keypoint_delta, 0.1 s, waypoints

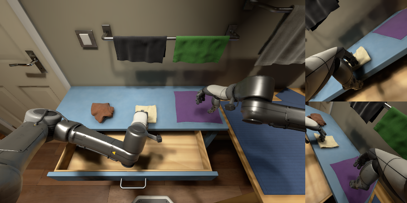R 244 459 395, -4 100 7, -50 -8 86, 47, tips 13 19 134, 25 82 135, 6 83 135, -11 83 131. L -45 584 374, 0 96 29, 0 29 -96, 57, tips 13 -15 134, 25 -87 135, 7 -89 135, -11 -88 132. Base. Head 0 47. Camera 1412, 0 73 68, 100 0 0

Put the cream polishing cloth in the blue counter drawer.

R502500500495500504501500497t500500500i500499500m500499500r500499500 L500500498500499509500502495t500491499i499505499m500501500r500503500 B500500500 E499500
